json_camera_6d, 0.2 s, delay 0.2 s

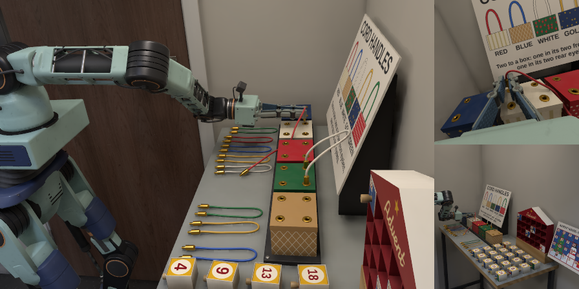R 237 -94 1142, 98 6 -18, -19 47 -86, 10. Base. Camera 584, -11 -89 -45
{"arm": {"position": [0.237, -0.094, 1.142], "rotation": [-0.030, -0.880, -0.474, -0.187, 0.471, -0.862], "gripper": 0.010}, "base": [0.000, 0.000, 0.000]}

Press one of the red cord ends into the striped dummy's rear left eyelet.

{"arm": {"position": [0.239, -0.091, 1.143], "rotation": [-0.030, -0.880, -0.474, -0.187, 0.471, -0.862], "gripper": 0.000}, "base": [0.000, 0.000, 0.000]}
